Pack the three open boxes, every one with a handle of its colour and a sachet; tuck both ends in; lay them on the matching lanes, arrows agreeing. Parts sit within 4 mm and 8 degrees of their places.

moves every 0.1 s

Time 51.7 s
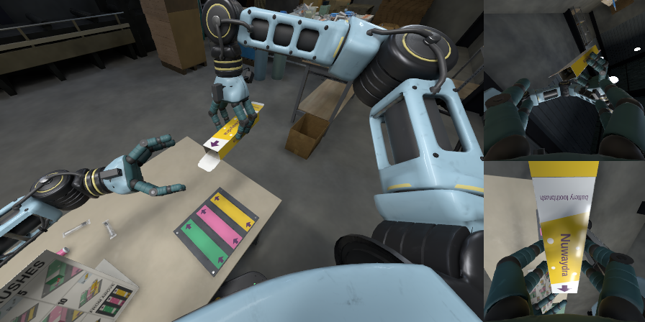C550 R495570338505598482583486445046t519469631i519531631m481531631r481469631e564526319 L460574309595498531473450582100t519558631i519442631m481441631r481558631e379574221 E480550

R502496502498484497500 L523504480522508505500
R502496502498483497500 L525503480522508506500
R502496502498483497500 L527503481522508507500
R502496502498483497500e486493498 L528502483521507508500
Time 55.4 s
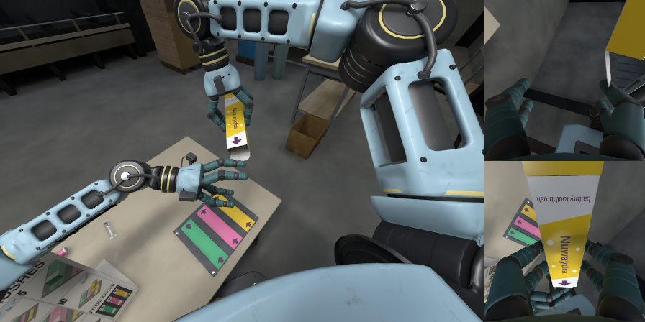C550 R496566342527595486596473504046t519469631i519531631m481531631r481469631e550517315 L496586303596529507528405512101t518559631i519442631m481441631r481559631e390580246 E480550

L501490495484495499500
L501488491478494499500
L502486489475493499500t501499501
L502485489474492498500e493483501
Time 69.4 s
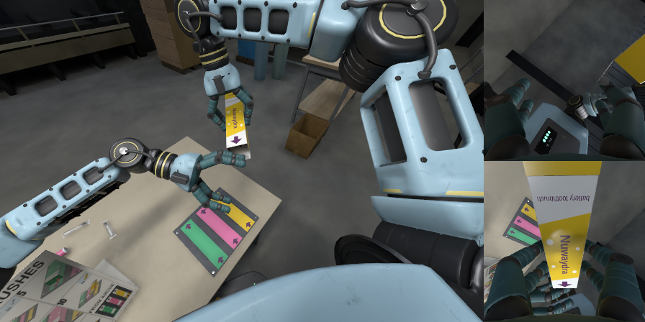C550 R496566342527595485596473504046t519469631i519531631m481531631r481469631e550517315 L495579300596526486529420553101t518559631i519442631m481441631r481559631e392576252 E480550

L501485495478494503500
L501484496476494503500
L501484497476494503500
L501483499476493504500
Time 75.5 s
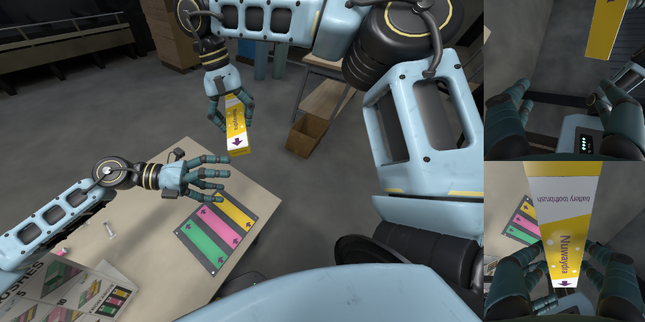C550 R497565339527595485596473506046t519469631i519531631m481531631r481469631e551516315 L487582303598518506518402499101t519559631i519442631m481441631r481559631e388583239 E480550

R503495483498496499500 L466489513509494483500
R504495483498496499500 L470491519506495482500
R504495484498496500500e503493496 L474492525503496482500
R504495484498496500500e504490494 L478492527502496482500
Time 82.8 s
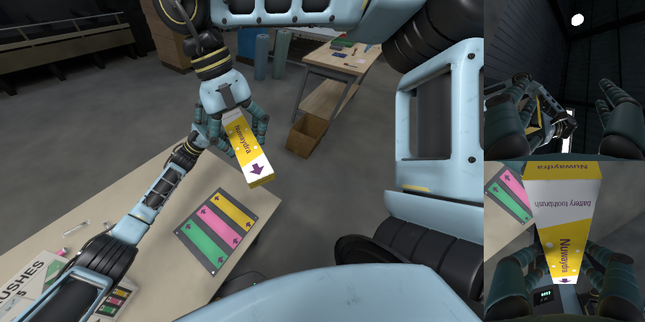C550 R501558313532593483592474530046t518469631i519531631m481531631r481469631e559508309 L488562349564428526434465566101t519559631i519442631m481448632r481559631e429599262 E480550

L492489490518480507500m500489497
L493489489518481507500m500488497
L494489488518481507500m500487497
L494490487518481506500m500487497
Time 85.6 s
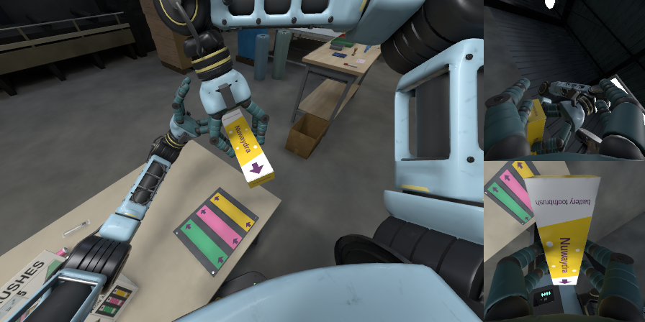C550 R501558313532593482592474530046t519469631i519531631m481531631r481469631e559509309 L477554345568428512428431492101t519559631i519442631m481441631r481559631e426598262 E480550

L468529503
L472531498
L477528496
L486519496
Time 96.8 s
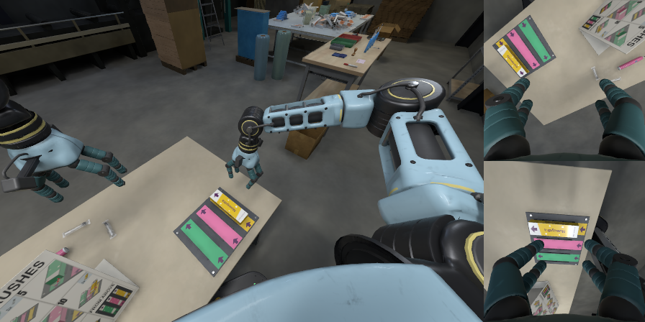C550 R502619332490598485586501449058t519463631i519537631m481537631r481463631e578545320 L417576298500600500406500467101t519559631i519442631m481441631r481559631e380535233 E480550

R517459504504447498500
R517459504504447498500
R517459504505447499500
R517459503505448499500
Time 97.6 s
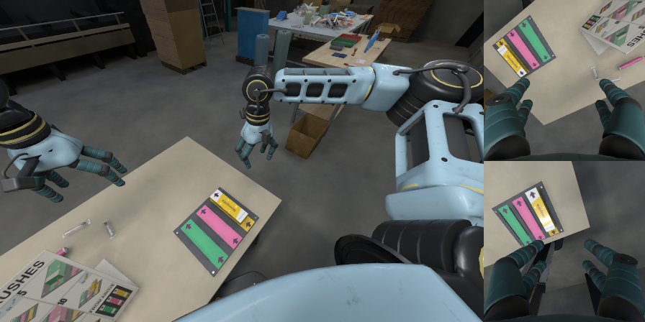C550 R512594335503600493585501553058t519463631i519537631m481537631r481463631e583536317 L417576298500600500406500467101t519559631i519442631m481441631r481559631e380535233 E480550

R518459503504448502500
R518460503503449503500
R517463503502452503500 L501500499
R515467503502457503500
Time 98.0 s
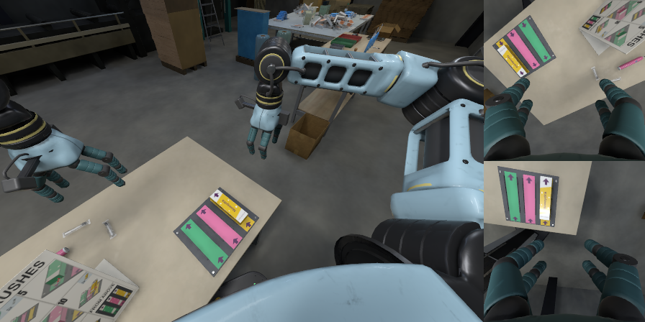C550 R517582336502600498546500589058t519463631i519537631m481537631r481463631e588534314 L417576298500600500406500467101t519559631i519442631m481441631r481559631e380535233 E480550

R511474502502466502500
R508481501501476501500
R505489500501486501500
R503494500500493500500
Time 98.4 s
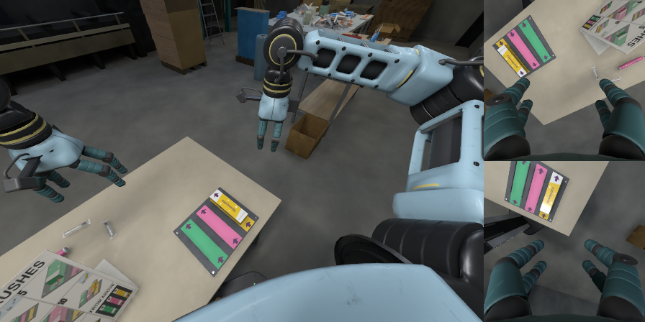C550 R520577337500600500522500598058t519463631i519537631m481537631r481463631e591534312 L417576299500600500406500467101t519559631i519442631m481441631r481559631e380535233 E480550

hold
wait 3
Rt500498500i500502500m500502500r500498500
Rt500491502i500509502m500509502r500491502
Rt500481502i500519502m500519502r500481502
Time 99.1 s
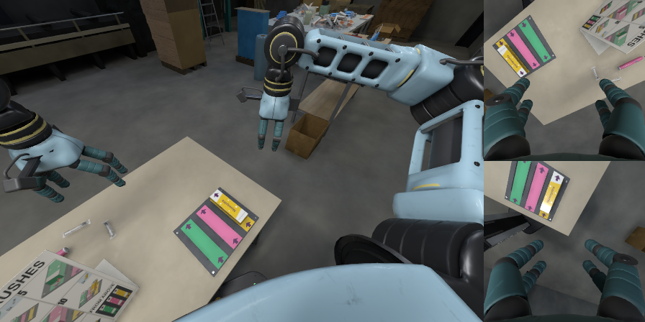C550 R520577337501600500520500598062t519461632i519539631m481539632r481461631e591534312 L417576299500600500406500467101t519559631i519442631m481441631r481559631e380535233 E480550

Rt500476500i500525500m500525500r500475500
Rt500480498i500522498m500522498r500478498
Rt500488498r500486498
hold
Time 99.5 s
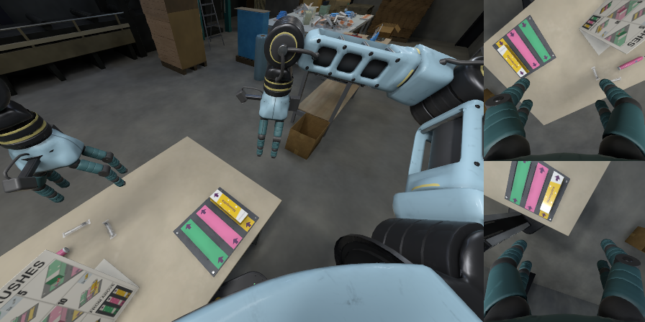C550 R520577337501600500520500598111t519436631i519563632m481563632r481437632e591534312 L417576299500600500406500467101t519559631i519442631m481441631r481559631e380535233 E480550

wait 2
Ri500501500 Li500499500
Lt500502500i500497500m500498500r500502500
Lt500505500i500495500m500496500r500505500
Lt500506500i500494500m500494500r500507500
Lt500505500i500495500m500495500
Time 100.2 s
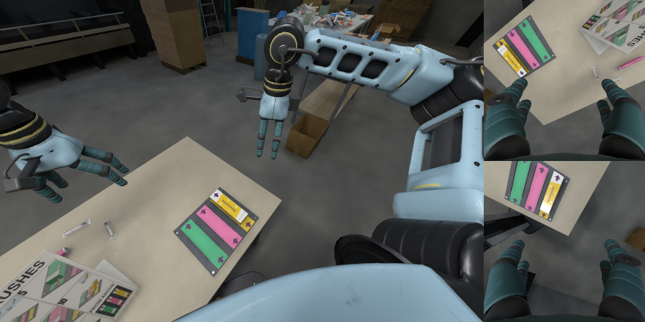C550 R520577337501600500520500598112t519434631i519566631m481566631r481434631e591534312 L417576299500600500406500467110t519563631i519437631m481437631r481563631e380535233 E480550

hold
hold
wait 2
B500501502
B502504508
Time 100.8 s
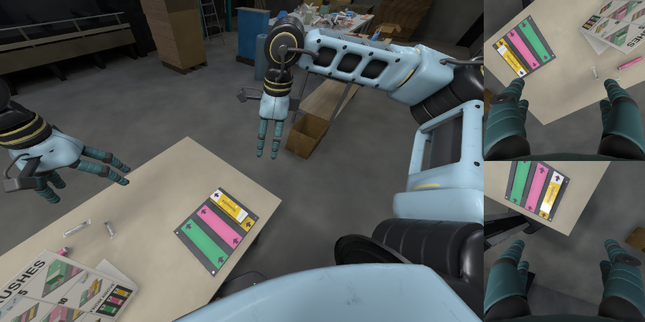C550 R520577337501600500520500598112t519434631i519566631m481566631r481434631e591534312 L417576299500600500406500467112t519566631i519434631m481434631r481566631e380535233 E480550

B504509518
B506515528
B508520537
B510525546
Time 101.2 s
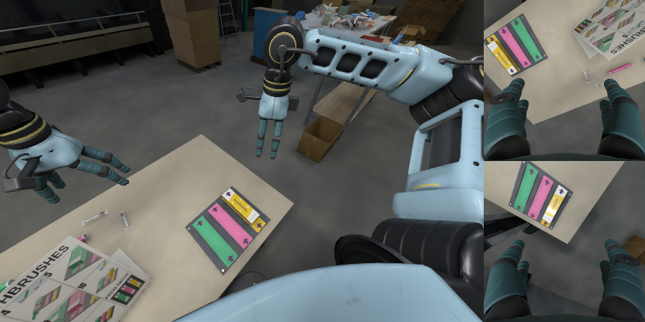C550 R519577337500600500520500598112t519434631i519566631m481566631r481434631e592534310 L416576299500600500406499467112t519566631i519434631m481434631r481566631e380535235 E480550

B512529554
B513533561
B513536568
B514540574
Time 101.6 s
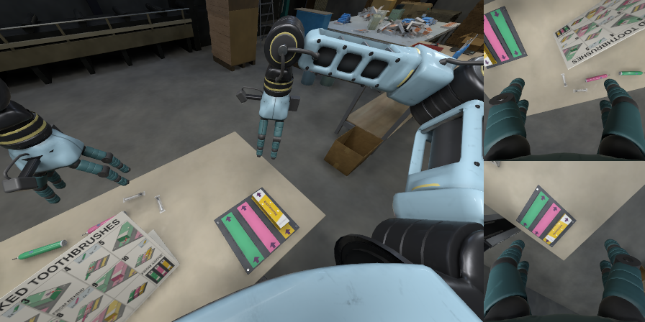C550 R520577337501600500520500598112t519434631i519566631m481566631r481434631e595534309 L417576298500600500406500467112t519566631i519434631m481434631r481566631e382535236 E480550

B515542579
B516544582
B516545584
B517547585
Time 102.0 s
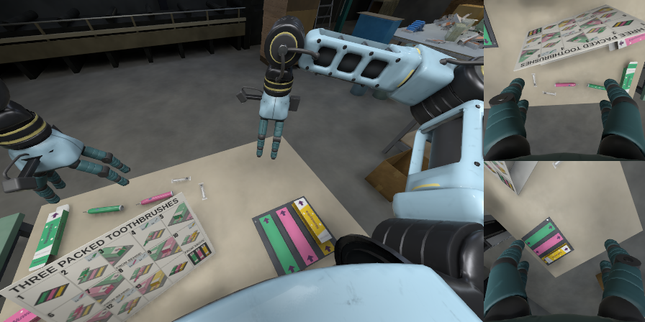C550 R520577337501600500520500598112t519434631i519566631m481566631r481434631e596534308 L417576298500600500406500467112t519566631i519434631m481434631r481566631e383535236 E480550

R500499497 B516547586
B516546585
B516544583
B516542579
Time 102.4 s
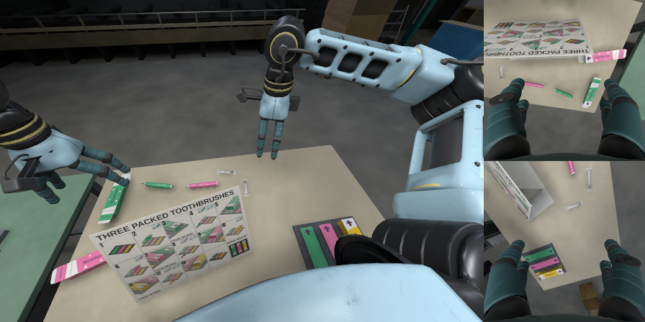C550 R520576337501600500521500598112t519434631i519566631m481566631r481434631e597534309 L417576298500600500406500467112t519566631i519434631m481434631r481566631e383535236 E480550

B514540575
B513538570
B513534564
B512530556
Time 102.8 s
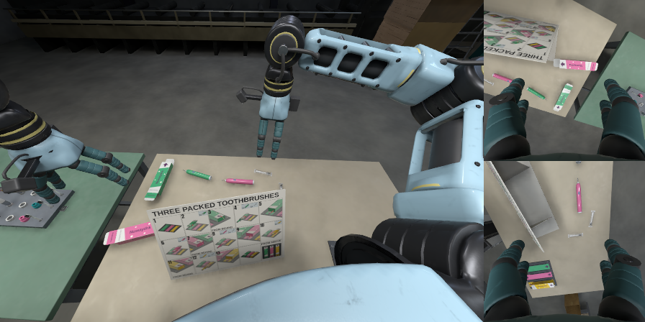C550 R520576337501600500521500598112t519434631i519566631m481566631r481434631e595534310 L417576298500600500406500467112t519566631i519434631m481434631r481566631e382535235 E480550

B510525548
B508521539
B506516530
B505511520
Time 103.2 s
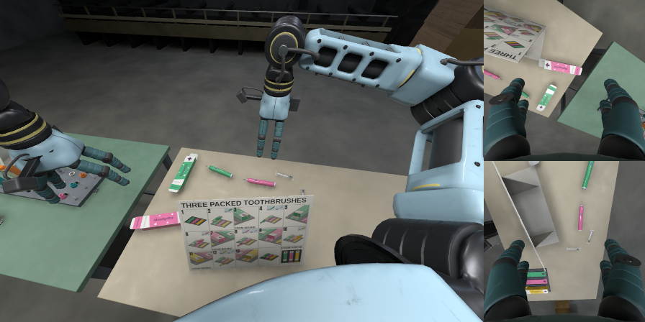C550 R520576337501600500521500598112t519434631i519566631m481566631r481434631e593534311 L417576298500600500406500467112t519566631i519434631m481434631r481566631e381535234 E480550

B503505511
hold
hold
hold
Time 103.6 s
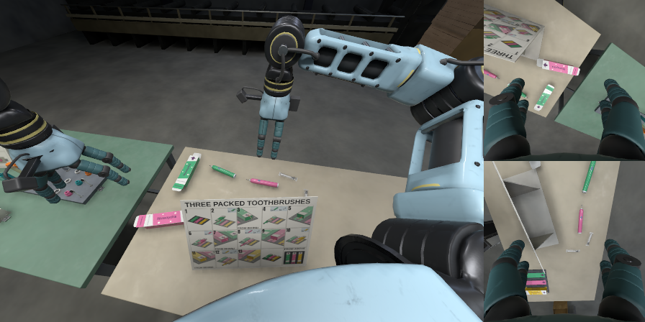C550 R520577337501600500521500598112t519434631i519566631m481566631r481434631e591534312 L417576298500600500406500467112t519566631i519434631m481434631r481566631e380535233 E480550

hold
hold
R499503500t500501500i500498500m500499500r500501500
R500523506t500512500i500487500m500488500r500512500
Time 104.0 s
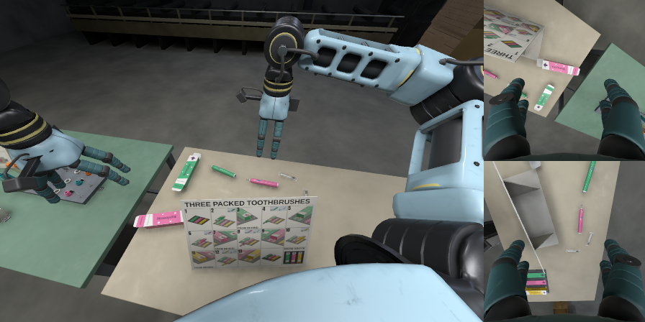C550 R520577337501600500520500598112t519435631i519565631m481565631r481435631e591534312 L417576299500600500406500467112t519566631i519434631m481434631r481566631e380535233 E480550

R501547512
R501566518t500511500i500488500m500489500r500511500
R501576521t500510499i500489499m500490499r500510499
R501579522t500511498i500488497m500489499r500511499e494524508
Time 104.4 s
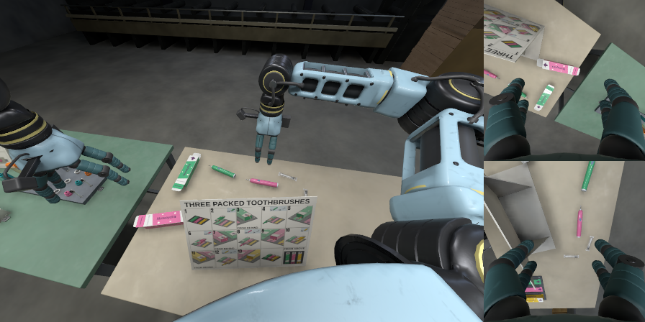C550 R520596343501600499521501598084t519450631i519550631m481551631r481449631e590540314 L417576299500600500406500467112t519566631i519434631m481434631r481566631e380535233 E480550

R501580521t500511495i500488493m500489496r500511496e491525509
R501581521501500501500t500514486i500485486m500488488r500512489e489524509
R501581521t500516483i500484483m500483482r500517482
R501581521t500513485i500487486m500485484r500515484
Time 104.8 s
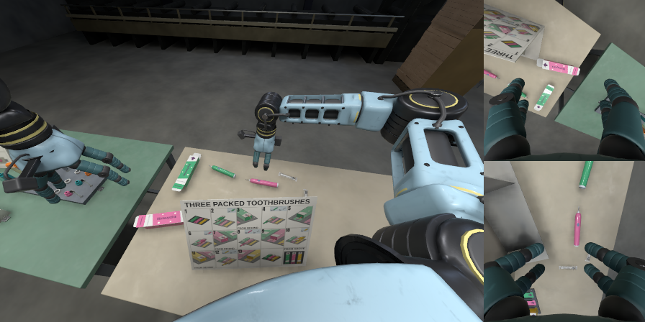C550 R520620350501600499521501598048t519468617i519532617m481535619r481465620e587547317 L417576298500600500406500467112t519566631i519434631m481434631r481566631e380535233 E480550

R501581522t500509490i500490490m500488488r500512488
R501581522t500503496i500496496m500496495r500504495
R501580521t500502498i500498498m500498497r500503497
R501575520t500501499i500499498m500498498r500502497
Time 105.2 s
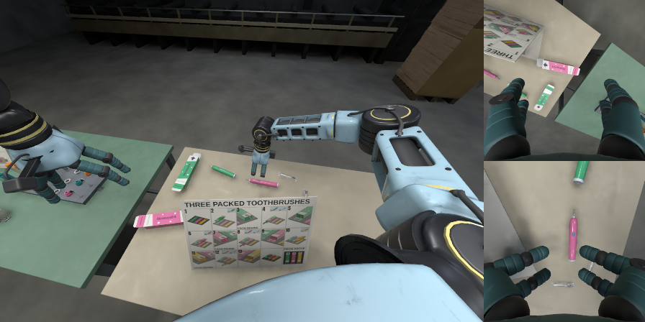C550 R520645357501600498521502598036t519474610i519526611m481527611r481473612e580557320 L417576298500600500406500467112t519566631i519434631m481434631r481566631e380535233 E480550

R501567517t500502499i500497499m500497499r500503499
R501552513t500500499i500499499m500499499r500501499
R501537509r500500499
R501522505
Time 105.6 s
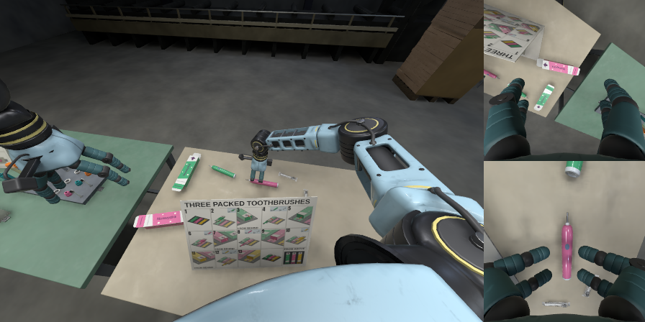C550 R520660361501600499521501598034t519475609i519525610m481525610r481475610e572566321 L417576298500600500406500467112t519566631i519434631m481434631r481566631e380535233 E480550

hold
R500504501
hold
hold
hold
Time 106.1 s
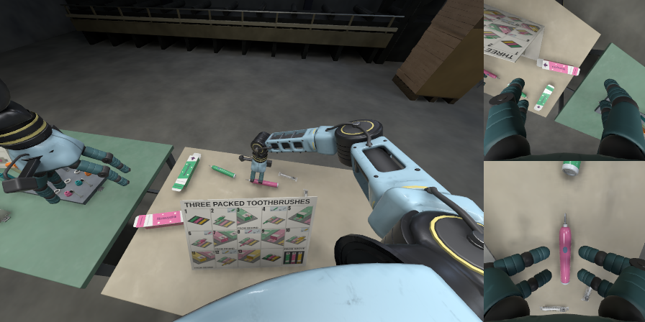C550 R520662362500600500521500598034t519475609i519525610m481526610r481475609e571568321 L417576298500600500406500467112t519566631i519434631m481434631r481566631e380535233 E480550

R501514499501501500500
R501528500
R501539499
R500539500
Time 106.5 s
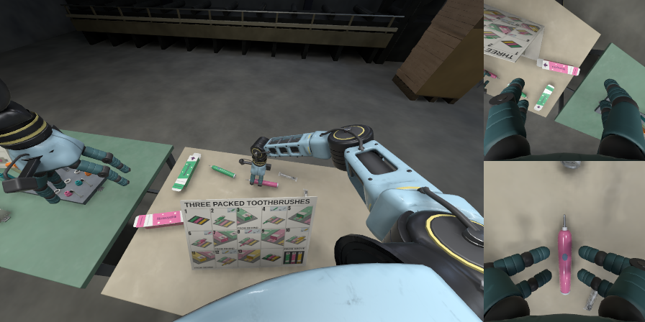C550 R520670362500600500522500598034t519475609i519525610m481526610r481475609e568571320 L417576298500600500406500467112t519566631i519434631m481434631r481566631e380535233 E480550

R501534499
R501527499
R501519499
R501512499
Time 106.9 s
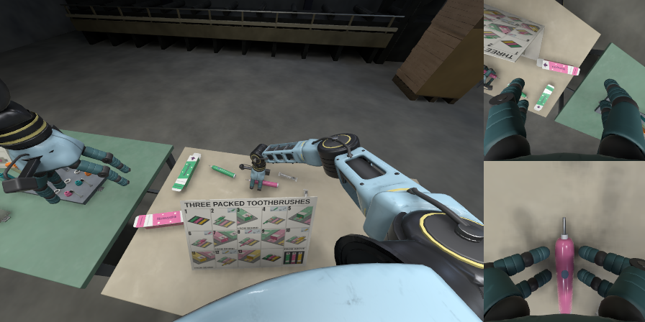C550 R520679362500600500522500598034t519475609i519525610m481526610r481475609e564577319 L417576298500600500406500467112t519566631i519434631m481434631r481566631e380535233 E480550

hold
hold
hold
Rt500505500i500497499m500496499r500505500
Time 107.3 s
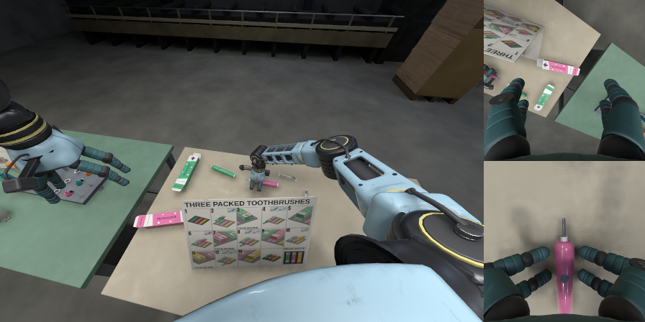C550 R520680362500600500522500598034t519475609i519525610m481526610r481475609e563578319 L417576298500600500406500467112t519566631i519434631m481434631r481566631e380535233 E480550

hold
Ri500496499
Rt500505500i500495500m500494500r500505500
Rt500505500i500495500m500495500r500505500
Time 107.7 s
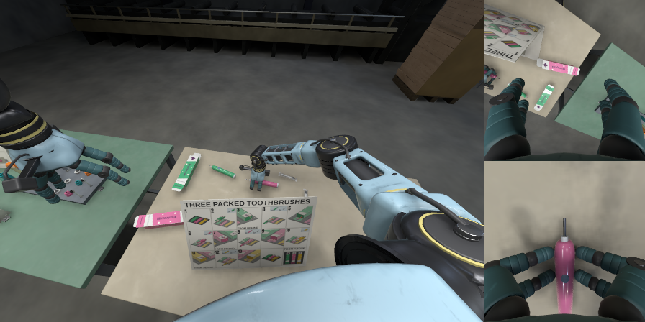C550 R520680362500600500521499598023t519481609i519521609m481520609r481480609e563578319 L417576298500600500406500467112t519566631i519434631m481434631r481566631e380535233 E480550

Rt500505500i500495500m500495500r500505500
Rt500501499i500499499m500499499r500501499
Rt500502498i500496497m500496497r500503497
Rt500504496i500493495m500493495r500506495
Ri500492495m500492495r500507495
Rr500507496
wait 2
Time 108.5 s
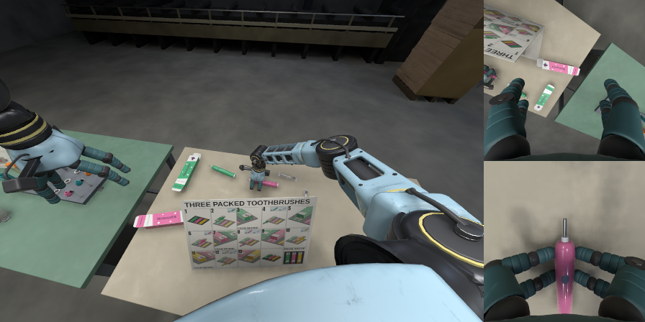C550 R520680362500600500521499598020t519483608i519519608m481519609r481482608e563578319 L417576298500600500406500467112t519566631i519434631m481434631r481566631e380535233 E480550

R500490499t500504498 L502521503501514500500t500488500i500512500m500513500r500488500
R500480498500501500500 L503543507503528500500
R499469497500505500500e513478506 L504562510504540500500t500489500i500511500m500512500r500489500
R498461495500510500500 L505570511505546500500t500490499i500510499m500511499r500490499
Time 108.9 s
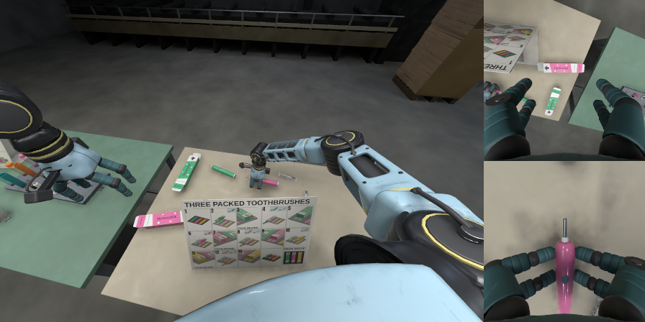C550 R520674362500600501524499597020t519483608i519519608m481519609r481482608e566575319 L418588301500600502400500493092t519554631i519446632m481447631r481554632e379538234 E480550

R496454491500519500500 L505573512505548500500t500489500i500510500m500512500r500489500e498524506
R494448487500528500500 L505573512506548499500t500489500i500511500r500489500e500524508
R491445483500538500500 L505574512506548498500t500495500i500504500m500506500r500496500e501523509
R489444480500544500500 L505574512505548498500t500497500i500504500m500503500r500496500
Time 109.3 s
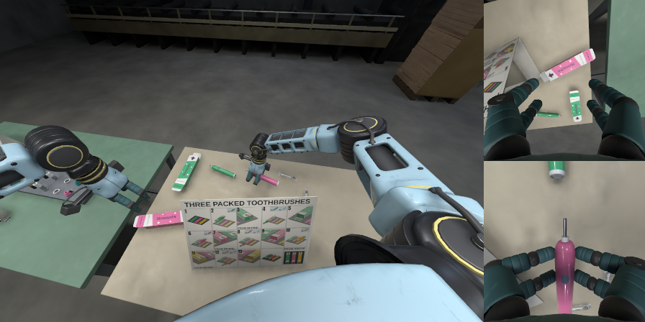C550 R518659358500600502550498586020t519483608i519519608m481519609r481482608e572566321 L419610305504600506409501542071t519543631i519455631m481457631r481545631e379545236 E480550

R488444478500548500500 L504574512505549497500i500501500m500503500r500499500
R488444477500550500500 L504574512505549497500t500495500i500507500m500508500r500493500
R488444477500551499500 L504574512505549496500t500499500i500501500m500503500r500498500
R487443477500551499500 L504573512504548496500t500495500i500507500m500507500r500492500
